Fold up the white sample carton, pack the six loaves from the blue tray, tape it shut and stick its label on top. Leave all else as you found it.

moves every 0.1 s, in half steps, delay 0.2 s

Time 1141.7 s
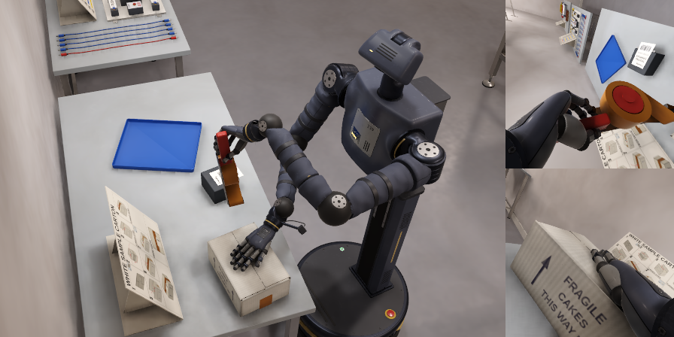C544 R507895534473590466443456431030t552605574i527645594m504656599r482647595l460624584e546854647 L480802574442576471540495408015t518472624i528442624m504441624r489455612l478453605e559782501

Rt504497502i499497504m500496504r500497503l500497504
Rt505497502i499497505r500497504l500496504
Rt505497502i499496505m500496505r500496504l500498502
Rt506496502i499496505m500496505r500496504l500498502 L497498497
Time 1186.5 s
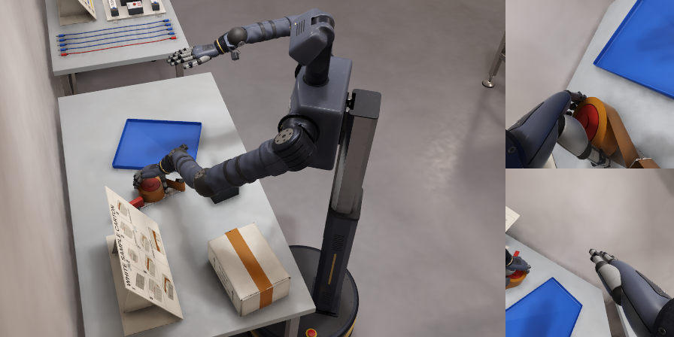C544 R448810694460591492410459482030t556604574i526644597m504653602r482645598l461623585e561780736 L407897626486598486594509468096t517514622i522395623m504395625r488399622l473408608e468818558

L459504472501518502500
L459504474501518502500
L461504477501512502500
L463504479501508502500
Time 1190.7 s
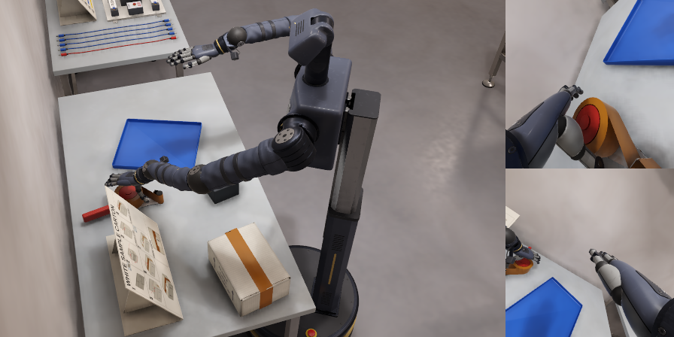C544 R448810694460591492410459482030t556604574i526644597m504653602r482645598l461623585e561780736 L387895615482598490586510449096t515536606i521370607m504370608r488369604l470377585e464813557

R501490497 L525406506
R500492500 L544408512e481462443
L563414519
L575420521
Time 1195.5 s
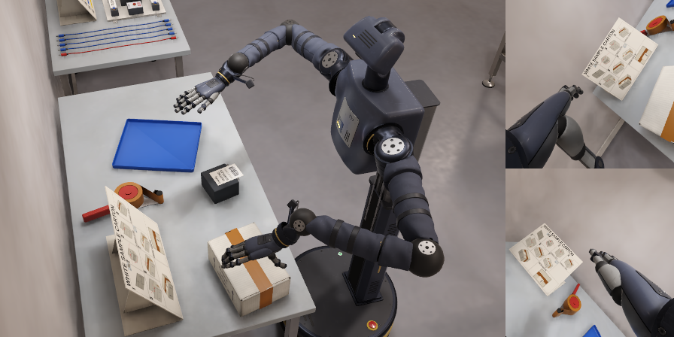C544 R459807629468591475429459443030t556604574i526644597m504653602r482645598l461623585e539779719 L504821481488598483599511495096t515536606i521370607m504370608r488369604l470376585e607772454

hold
hold
hold
hold
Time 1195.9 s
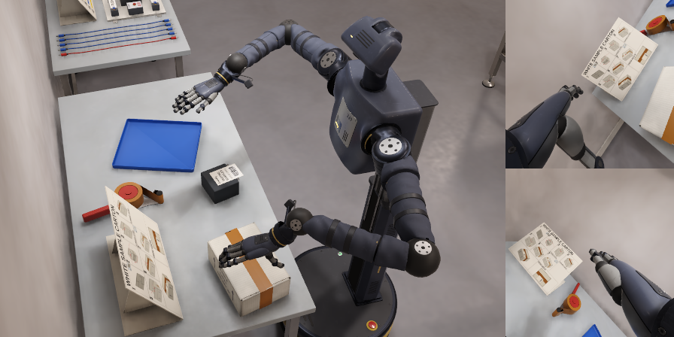C544 R459807629468591475429459443030t556604574i526644597m504653602r482645598l461623585e539779719 L503821482489598483599510495096t515536606i521370607m504370608r488369604l470376585e605772454

hold
hold
R504502494500498500500
R509506484500494500500
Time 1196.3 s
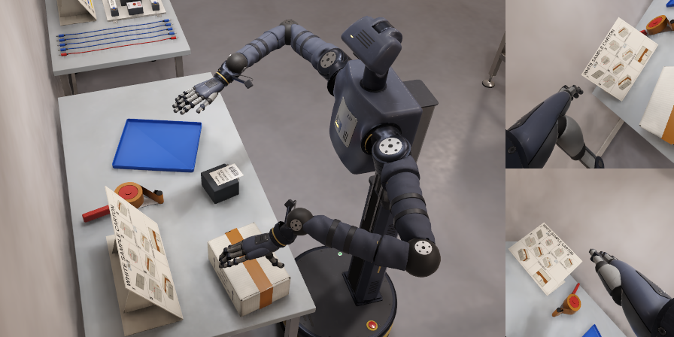C544 R458808629468591475429459443030t556604574i526644597m504653602r482645598l461623585e539779719 L503821482489598483599510495096t515536606i521370607m504370608r488369604l470376585e606772454

R514512472498490501500e494520494
R519516462496486501500e489530487
R523520456496482499500e492538488
R529522450494480500500e490544482
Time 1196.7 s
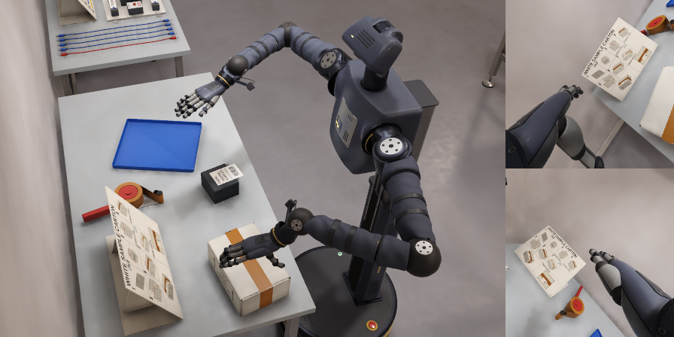C544 R461809625469591472432459439030t556604574i526644597m504653602r482645598l461623585e538781719 L503821482489598483599510495096t515536606i521370607m504370608r488369604l470376585e606772454

R536524445492480501500e493552479
R541524442490478501500e499562477
R544524443488478502500e504568475
R545522447486480503500e514576472
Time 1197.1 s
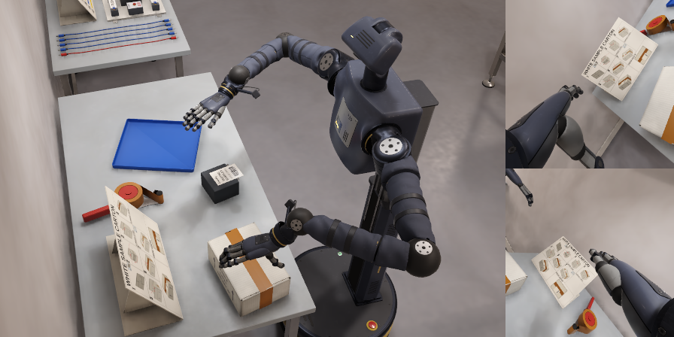C544 R466813615473590465440456433030t556604574i526644597m504653602r482645598l461623585e536790715 L503821482489598483599510495096t515536606i521370607m504370608r488369604l470376585e606772454

R545520453482482504500e526580470
R545518459480486505500e540584469
R542518469479490505500e552584467
R540518480479496505500e567582467
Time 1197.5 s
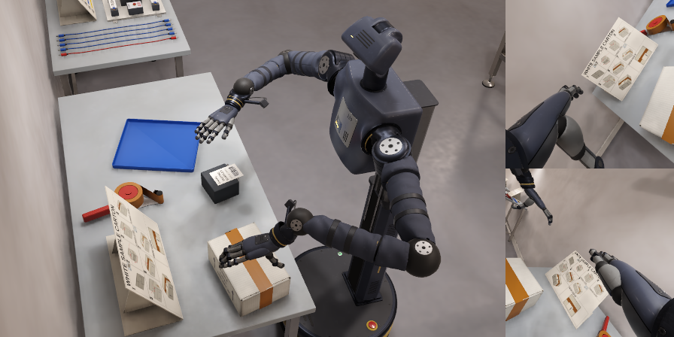C544 R477818602478584450453446430030t556604574i526644597m504653602r482645598l461623585e539806709 L503821482489598483599510495096t515536606i521370607m504370608r488369604l470376585e606772454

R534518495479502507500e579578467
R529520509481506506500e591570465
R524524521483512506500e602560463
R520528535487518505500e610548463
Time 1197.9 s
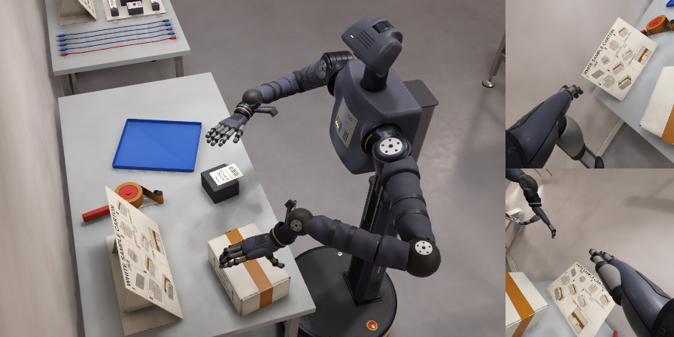C544 R485822598475574437457434439030t556604574i526644597m504653602r482645598l461623585e553823702 L503822482489598483599510495096t515536606i521370607m504370608r488369604l470376585e606772454

R519534549491522503500e614536463
R520538559495524504500e617524464
R523542566499526503500e617512464
R523544573504528501500e614500463
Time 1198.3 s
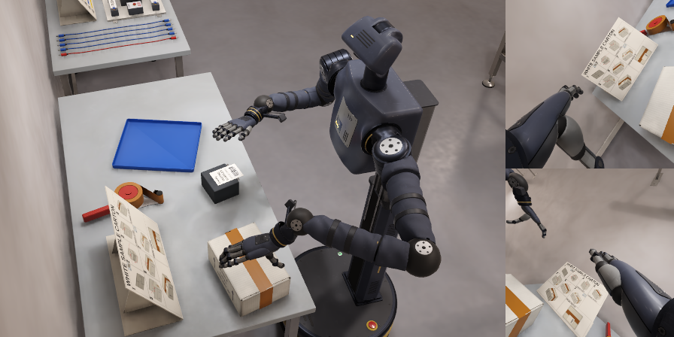C544 R489828607464567435452427452030t556604574i526644597m504653602r482645598l461623585e576834695 L503821482489598483599510495096t515536606i521370607m504370608r488369604l470376585e606772454

R526546576508528499500e608490463
R530544576510528499500e600482466
R532542576512526498500e589478470
R533538571514522497500e577474472
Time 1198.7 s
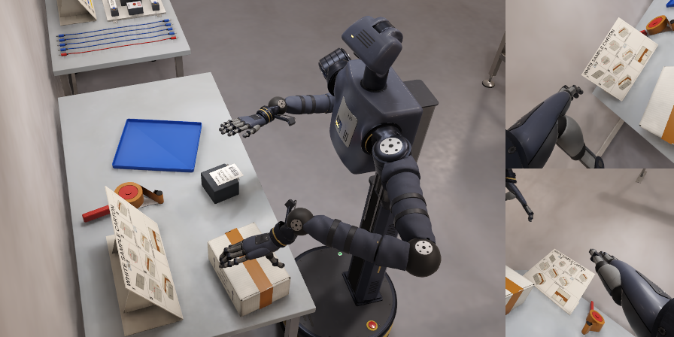C544 R493836621452568444445427459030t556604574i526644597m504653602r482645598l461623585e601834687 L503821482489598483599510495096t515536606i521370607m504370608r488369604l470376585e606772454

R532532563514518497500e567474473
R531526555514516497500e556474477
R526520546511514496500e545478483
R520516533508510497500e532482487
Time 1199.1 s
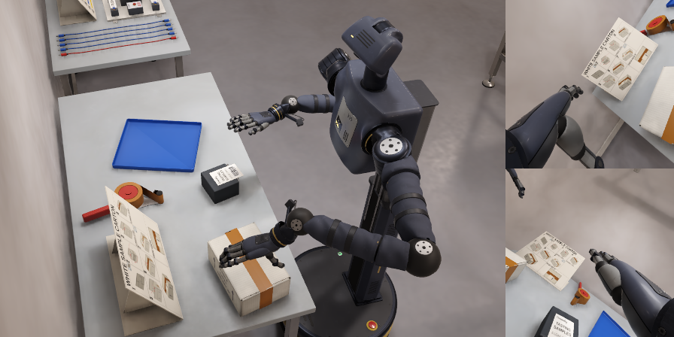C544 R501845638445574461436432463030t556604574i526644597m504653602r482645598l461623585e618829681 L503821482489598483599510495096t515536606i521370607m504370608r488369604l470376585e606772454

R513510521506506498500e520488491
R506506513
hold
hold
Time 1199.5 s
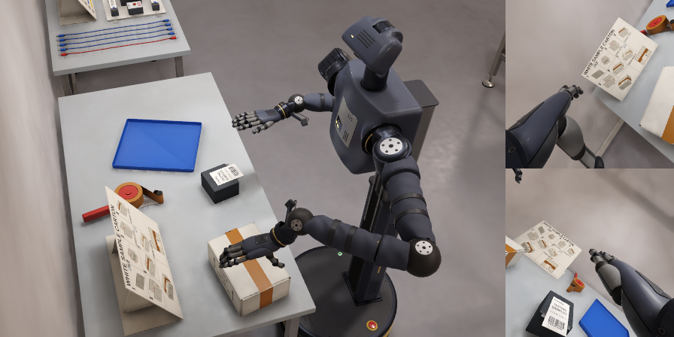C544 R505848645443576469433436464030t556604574i526644597m504653602r482645598l461623585e625825678 L503821482489598483599510495096t515536606i521370607m504370608r488369604l470376585e606772454

hold
Rt503498501i500498502
Rt519481511i498490510m500494506r500498502
Rt521453530i497482517m500479516r502489510l501497504
Rt500424544i496474521m500471519r503479517l505491510
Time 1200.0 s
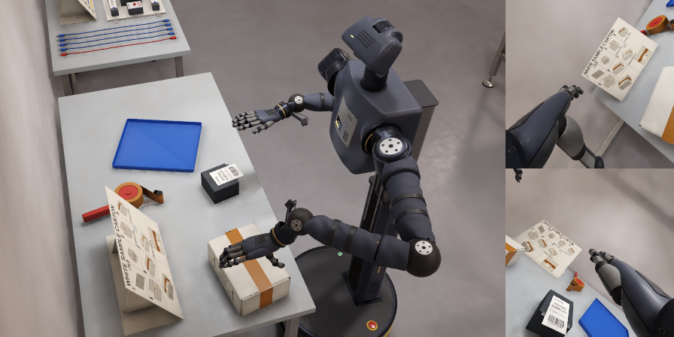C544 R505848645444577469433436463030t557603575i526643598m504653602r482645598l461623585e625825678 L503821482489598483599510495096t515536606i521370607m504370608r488369604l470376585e606772454

Rt457409541i496474517m500463516r504473518l509484515
Rt445426523m500473509r503480512l510485513
Rt457456505i499488505m500483504r502483507
Rt481480497r501489504
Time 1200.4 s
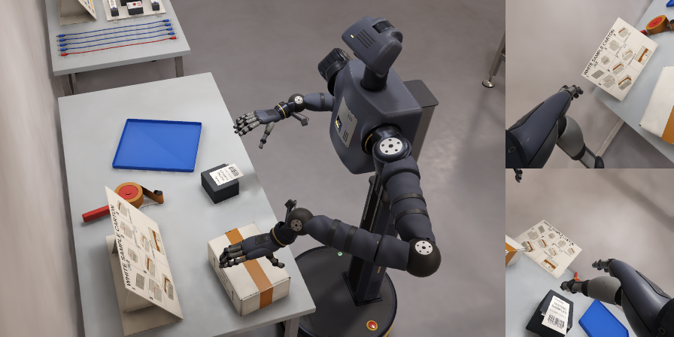C544 R505848645444577469433436463082t552519624i522614621m504617623r486621616l467612597e625825678 L503821482489598483599510495096t515536606i521370607m504370608r488369604l470376585e606772454

Rt489493498l501498501
Rt493497499
hold
hold
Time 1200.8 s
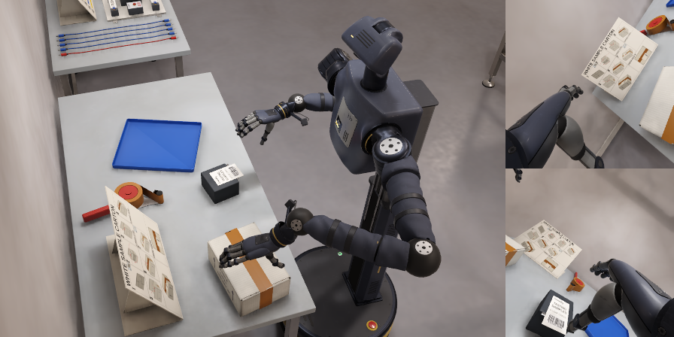C544 R505848645444577469433436463096t518488623i521606624m504607625r487607621l472602604e625825678 L503821482489598483599510495096t515536606i521370607m504370608r488369604l470376585e606772454

R500512500499502503500t499508502i500487502m500491500r500491500l500492504
R500526500496500508500t499512502i500483502m500488500r500487500l500489505e502500499
R499544503494500513500t500511501i500485501m500489500r500488500l500489504e501510478
R498558507493500515500t500511500i500489500m500489500r500488500l500489502e500530439
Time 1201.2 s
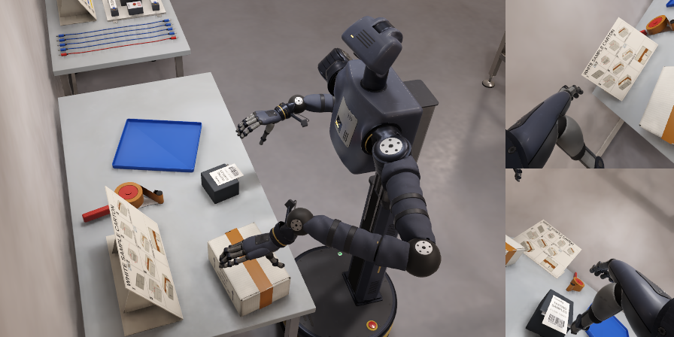C544 R505849645443576469433435464096t515489623i521603624m504605626r487605621l472600605e625825677 L503821482489598483599510495096t515536606i521370607m504370608r488369604l470376585e606772454

R499564504491500516500t500509500i500490500m500488500r500487500l500487501e493538422
R499564503491500518500t500510500i500489500m500488500r500488500l500488500e486532441
R497564503491500518500t500510500i500489500m500488500r500488500l500489500e478530455
R498564505491500518500t500509500i500488500m500488500r500488500l500497500e471532453
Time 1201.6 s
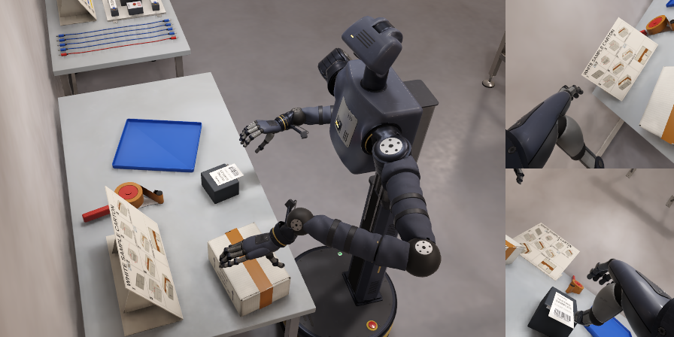C544 R504861645435567464441425469065t515505625i521583626m504587626r487585621l472581610e625830667 L503821482489598483599510495096t515536606i521370607m504370608r488369604l470376585e606772454

R498562505491500518500t500509500i500494500m500488500r500489500l500496500e467530458
R497564503491500516500t500510500i500495500m500494500r500495500e463526479
R496564501493500515500t500506500r500497500e458526489
R494560500493500515500t500509498i500493499m500496499e453528486
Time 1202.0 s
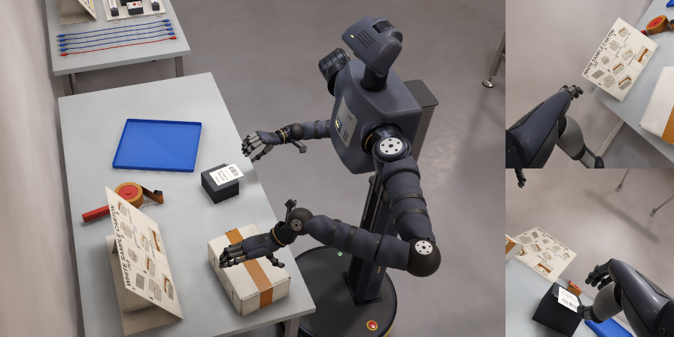C544 R503874646426554460452416474041t515516625i521571626m505573626r487572621l472573610e619836657 L503821482489598483599510495096t515536606i521370607m504370608r488369604l470376585e606772454

R486548496494500513500t500503500i500499500m499498500
R478536491494500508500t500509498i500497499m500497499
R475524488t500500501i500503500m499500500
R474514486499500503500t500499500
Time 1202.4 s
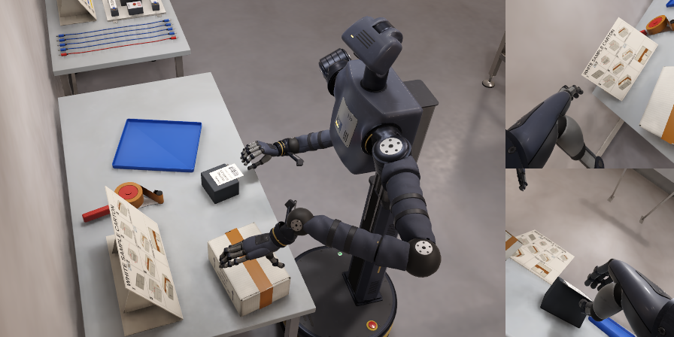C544 R502885646421545458461411479028t515524624i521566625m504569625r487570621l472572609e609842654 L503821482489598483599510495096t515536606i521370607m504370608r488369604l470376585e606772454

R477506487
R477502487
R477500487m501500500
R477500489
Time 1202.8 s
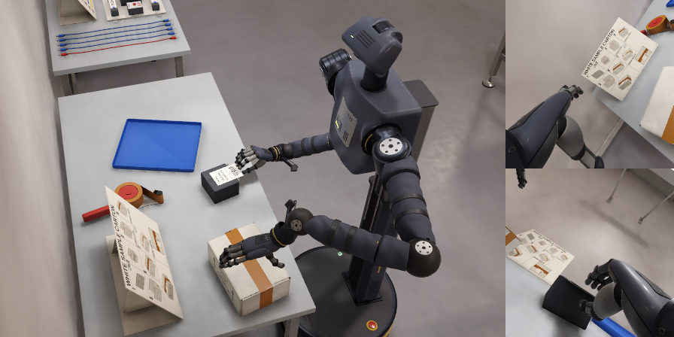C544 R496888643420542457463409480029t515525624i521569625m503569625r487570621l472572609e602845652 L503821482489598483599510495096t515536606i521370607m504370608r488369604l470376585e606772454

R482500491
R487500494
R494500496
hold
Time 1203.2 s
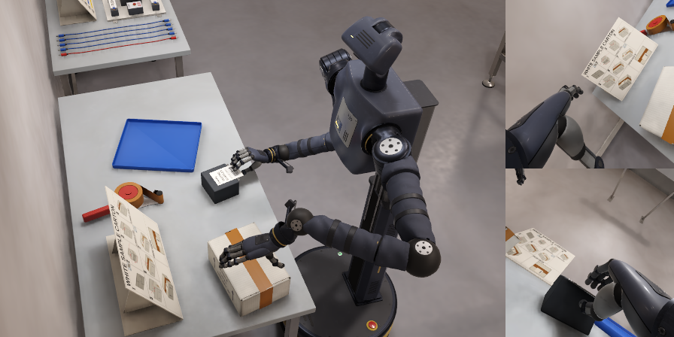C544 R491888640420542457463409480030t515524624i521569625m504569625r487570621l472572609e599846651 L503821482489598483599510495096t515536606i521370607m504370608r488369604l470376585e606772454

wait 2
Rt500505500i500496500m500496500r500495500l500495500
hold
Ri500496500m500496500r500495500l500495500
Rt500504500i500496500m500495500r500495500l500494500
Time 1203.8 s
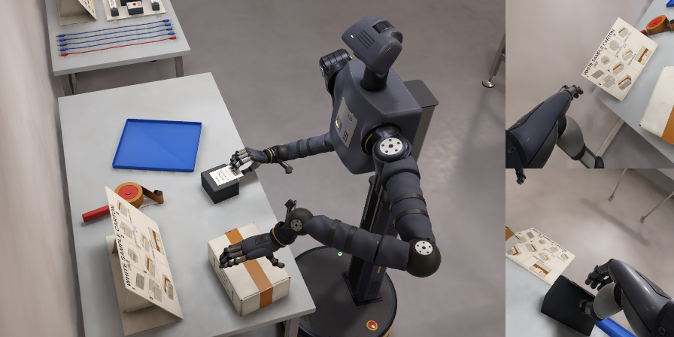C544 R491888640420542457463409480030t515524624i521569625m504569625r487570621l472572609e598847651 L503821482489598483599510495096t515536606i521370607m504370608r488369604l470376585e606772454

Rt500504500i500496500r500495500l500494500
Ri500496500m500495500r500495500l500494500
Rt500504500i500495500m500495500r500495500l501494500
Rt500504500i500495500m500495500r500495500l501494500
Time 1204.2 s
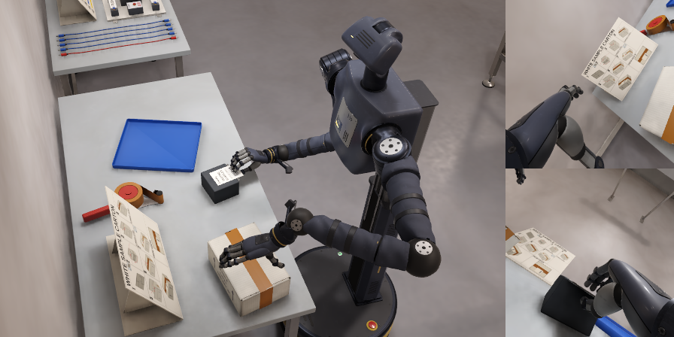C544 R491888640420542457463409480017t515531624i521563625m504562625r487562622l472563609e598847651 L503821482489598483599510495096t515536606i521370607m504370608r488369604l470376585e606772454

Rt500504500i500495500m500495500r500495500l500494500
Rt500504500i500495500m499500500r500495500l500495500
Rt500504500i499500500r500495500
Rt500504500i500501500m500501500r500499500
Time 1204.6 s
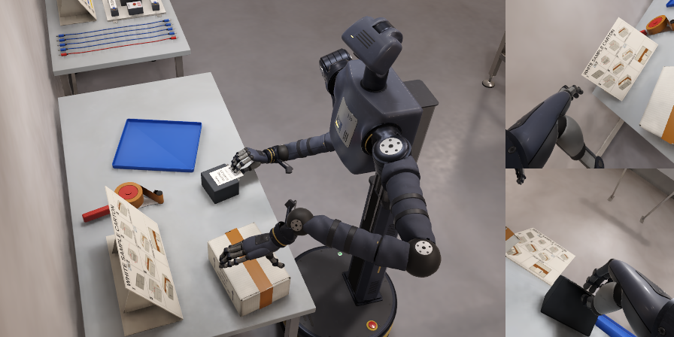C544 R491888640420542457463409480008t515535624i521558626m504558626r487556622l472556610e598847651 L503821482489598483599510495096t515536606i521370607m504370608r488369604l470376585e606772454

Rt500504500
Rt500504500
Rt500504499i500495499m500498499r501498499
Rt502518492i499488495m500494497r501496498
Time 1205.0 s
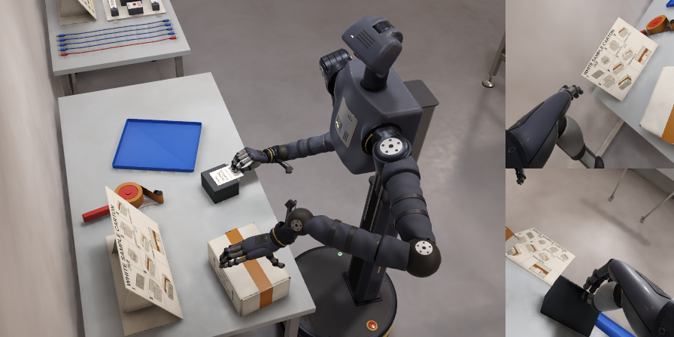C544 R491888640420542457463409480004t515540624i521558626m504558626r487555622l472553610e598847651 L503821482489598483599510495096t515536606i521370607m504370608r488369604l470376585e606772454

Rt504530483i499481492m500490495r501494498
Rt505534479i498478490m501489495r501493497
Rt505533480
Rt504531481
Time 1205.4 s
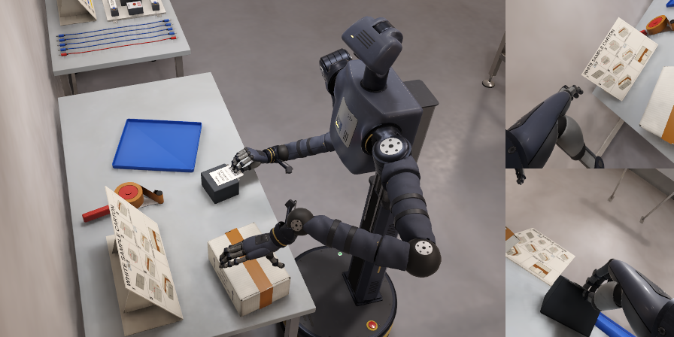C544 R491888640420542457463409480000t516544623i522556625m504557625r487555622l472553610e598847651 L503821482489598483599510495096t515536606i521370607m504370608r488369604l470376585e606772454

hold
hold
hold
hold
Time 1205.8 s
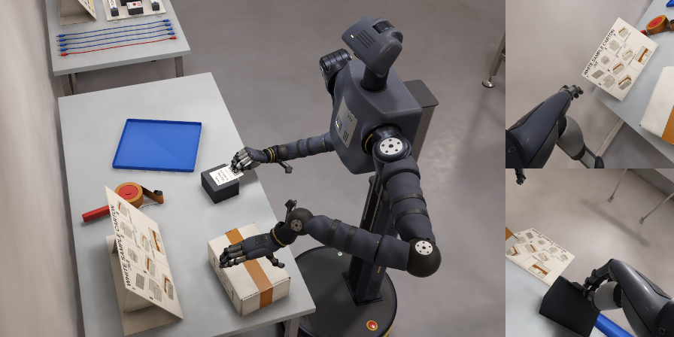C544 R490887640420541457464409480000t516545623i523555625m505556625r488555622l472553610e598847651 L503821482489598483599510495096t515536606i521370607m504370608r488369604l470376585e606772454

R505502502
R510498503
R517494507
R525488512e527490512
R531486517499500498500
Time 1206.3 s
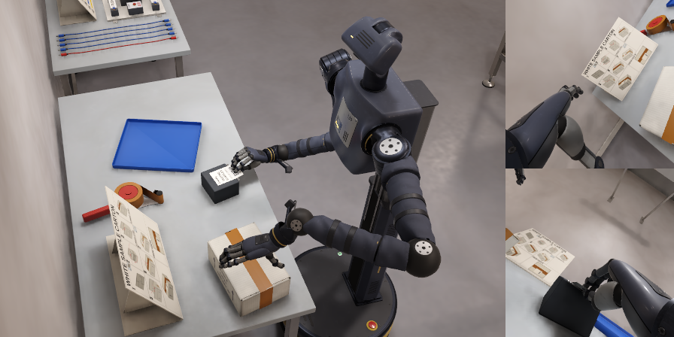C544 R490887640420542457464409480000t516545623i523555625m505556625r488555622l472553610e599846651 L503822481489598483599510495096t515536606i521370607m504370608r488369604l470376585e606772454

R529482516
R521478512t503527484i496477488m500489494l500499499
R518470509t503522487i496475487m500486492e532484519
R518458511e540478531
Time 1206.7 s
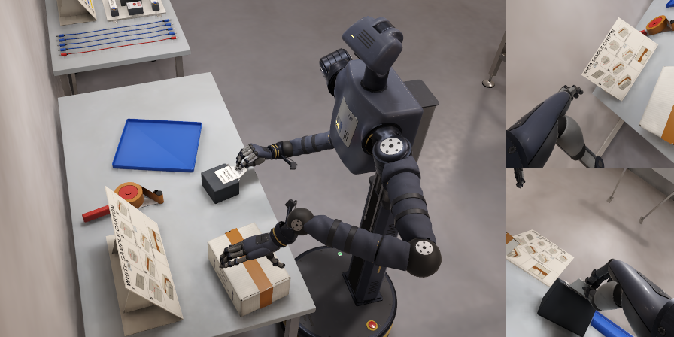C544 R496884643420542457463409480000t517550620i523557626m505558626r488549620l472553610e604844653 L503821482489598483599510495096t515536606i521370607m504370608r488369604l470376585e606772454

R523446513e543476528
R525438512e544476517
R523438511e542476513
R521438512e538474512
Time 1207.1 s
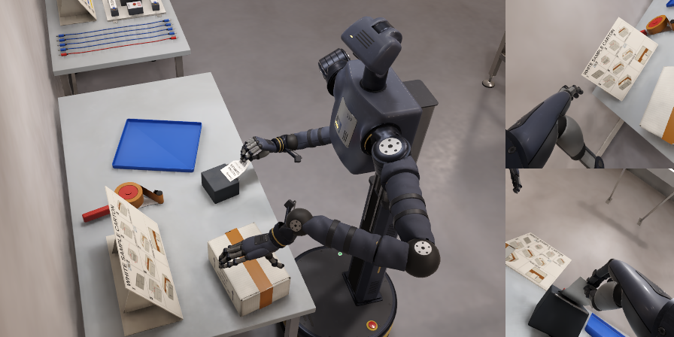C544 R500876645420543457462410480000t516549620i521557626m505558626r488548619l472552609e612840658 L503822482489598483599510495096t515536606i521370607m504370608r488369604l470376585e606772454

R518440511t504522488m500485492e535474511
R516452509e529478509
R513466508
R508482504
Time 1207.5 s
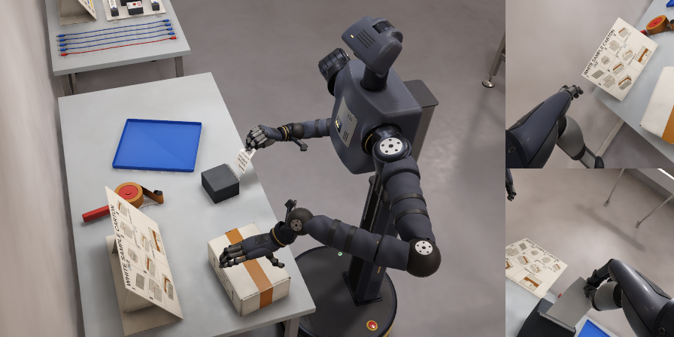C544 R504863647420543457462410480000t516549620i521556626m505558626r488548619l472552609e621835661 L503821481489598483599510495096t515536606i521370607m504370608r488369604l470376585e606772454

hold
hold
R498500501
Rt505522488
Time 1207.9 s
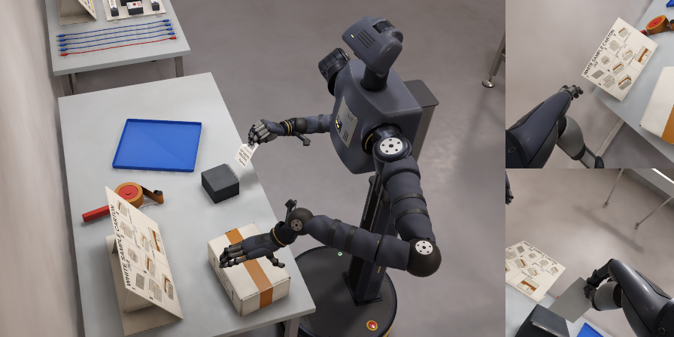C544 R506858648420543457462410480000t516549621i521556626m506557626r488548619l472552609e623833661 L503821482489598483599510495096t515536606i521370607m504370608r488369604l470376585e606772454

hold
hold
hold
R496488493500494500500t505521489m499485491 L501504504
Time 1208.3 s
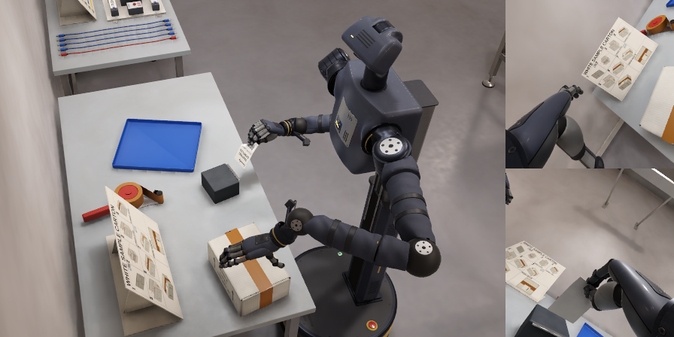C544 R506858648420542457463409480000t516549621i521556626m506557626r488548619l472552609e623833661 L503821482489598483599510495096t515536606i521370607m504370608r488369604l470376585e606772454

R490476482500486500500 L505508509502500499500
R480464465500474500500 L513516519505502496500
R471458446500466500500 L518524528507502496500
R464462426500462500500e438510572 L520532535507502496500
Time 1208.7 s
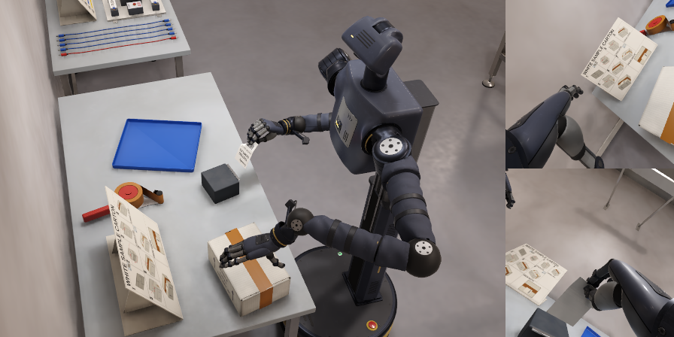C544 R505856646422542453464409478000t516549621i521556626m506557625r488548619l472552609e622833664 L504822482489598484599510495096t515536606i521370607m504370608r488369604l470376585e606772454

R464472413500460500500e423516564 L523538537507500496500
R465484404500460500500e411522549 L526540538505500496500
R470492400500462500500e405524532 L526538538505502496500
R476496398500462500500t505520490i498475487m499485491 L526536538507502496500
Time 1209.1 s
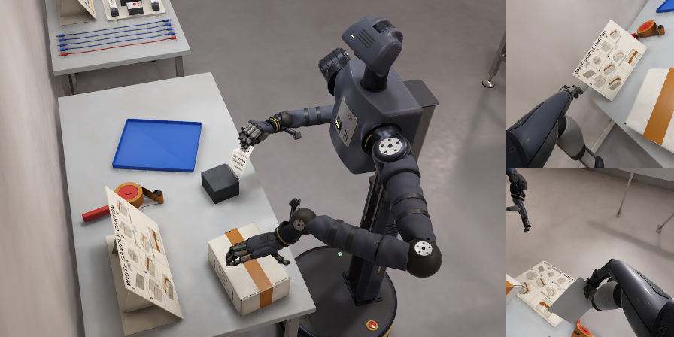C544 R500849634435542437470409470000t516548621i521556626m506557625r488548619l472552609e610835678 L507827488492599488600508494096t515536606i521370607m504370608r488369604l470376585e606773454

R480498397500464500500 L525534536507502496500
R485500395500464500500 L524532534505500496500
R489500394500464500500e404518484 L524528532505500496500
R496502394500464500500e406514477 L523524530505502496500
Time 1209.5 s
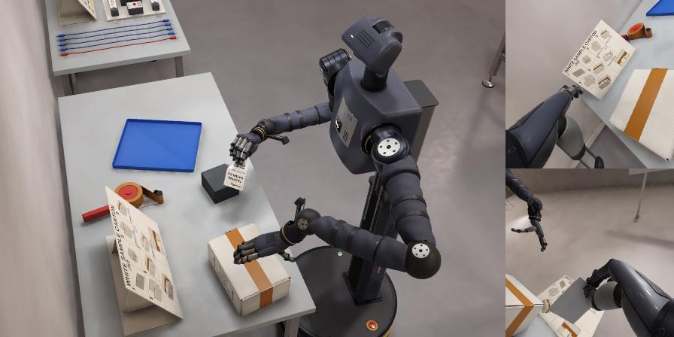C544 R494847612455542421479409463000t516548621i522556626m506557625r488548619l472552609e590840682 L513836496495600492600505494096t515536606i521370607m504370608r488369604l470376585e606775455

R499502392500464500500 L520518527505502496500
R506502392500464500500 L518514523505500496500
R512504392500464500500 L515516520506500498500
R518506392500462500500 L513520519504502499500
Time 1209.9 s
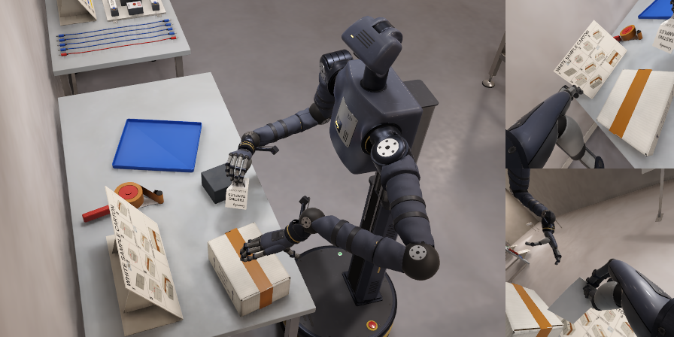C544 R493847589478542412490409459000t516548621i522556626m506557625r488548619l472552609e570844677 L518841503497600496600502493096t515536606i521370607m504370608r488369604l470376585e606776455

R521508396500462500500e422500433 L511522515503502497500
R525510399500460500500 L508520510
R528512402500460500500i497475486m499484490 L504516505502500499500
R529514412500460500500 L501508502
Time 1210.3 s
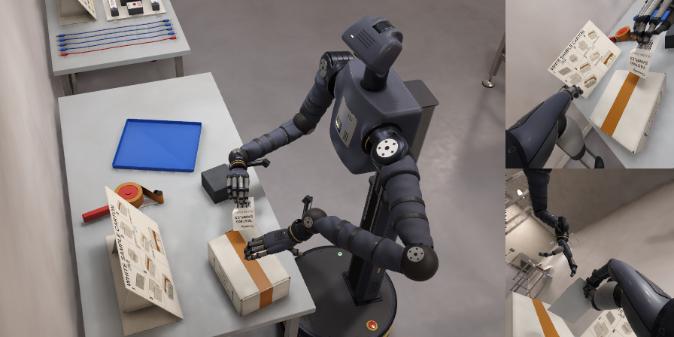C544 R498849563505542409503409458000t516548621i522556626m506557625r488548619l472552609e554845663 L521846508499600499600501493096t515536606i521370607m504370608r488369604l470376585e605777455

R528516427503462501500
R519514451503470501500m496483489
R511510471500480500500 L501500502
hold
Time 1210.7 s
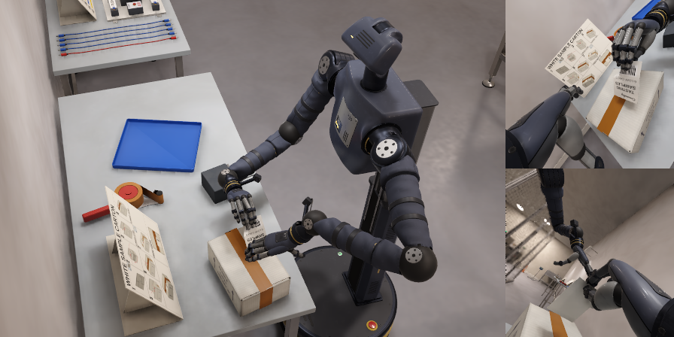C544 R504851546529542414513409460000t517548621i522555625m510557625r488548619l472552609e540842645 L522848509500600500600500493096t515536606i521370607m504370608r488369604l470376585e605778455

R501500497t506522489m502486493
Rm503489494
hold
Rt504522489i498474486m501487492
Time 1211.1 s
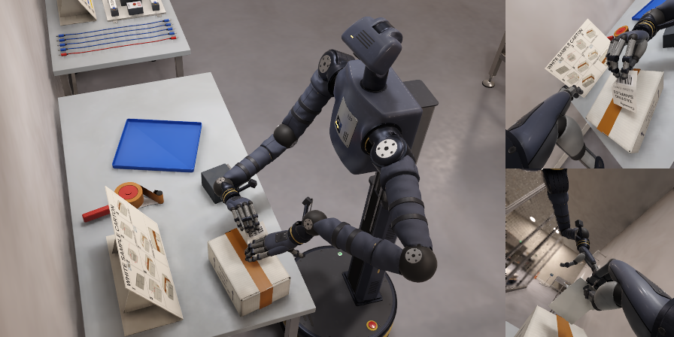C544 R506853541539542418518409462000t516547622i521556625m502555624r488548619l472552609e536840639 L522848509500600500600500493096t515536606i521370607m504370608r488369604l470376585e605778455

hold
Lt500497504i500506504m500504503r500504504l501504505
L501500502t500489510i500513511m500512510r500512510l502511511
L501502502t500489510i500513510r500512510l502511511
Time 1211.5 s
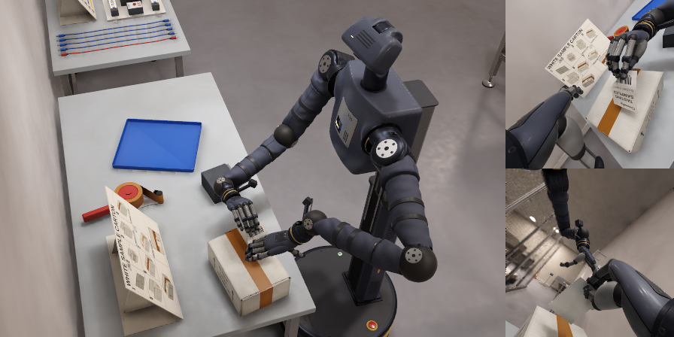C544 R506853541539542418518409462000t516547622i521556625m503555624r488548619l472552609e536840639 L522848509500600500600500493096t515536606i521370607m504370608r488369604l470376585e605778455

L499504504t500490507i500512509m500511509r500513509l501511509
L498506505t500493504i500515508m500512508r500513508l500511508
L498504505i500513507m500512507r500512507l500510507
L499502503t500496502i500513505m500513505r500512504l500510507
